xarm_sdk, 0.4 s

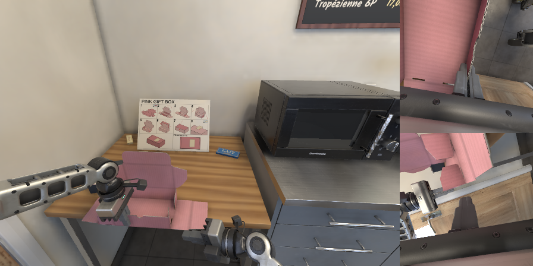R 422 -53 29, 54 77 -34, -19 -28 -94, 0. L 515 128 29, -4 -12 -99, -96 30 1, 1. Base. Camera 129 -21 521, 87 -21 -45, -23 -97 0
right.set_servo_cartesian([422.0, -53.2, 29.4, -110.0, -0.2, -35.0])
right.set_gripper_position(0)
left.set_servo_cartesian([514.9, 128.0, 28.7, 179.6, -7.1, -107.1])
left.set_gripper_position(11)
base.move(0.0, 0.0, 0.0)

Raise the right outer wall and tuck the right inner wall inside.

right.set_servo_cartesian([422.9, -52.4, -6.6, -104.2, -1.8, -39.2])
right.set_gripper_position(3)
left.set_servo_cartesian([514.7, 128.1, 26.5, 180.1, -6.5, -106.7])
left.set_gripper_position(0)
base.move(-0.2, 0.1, 0.0)
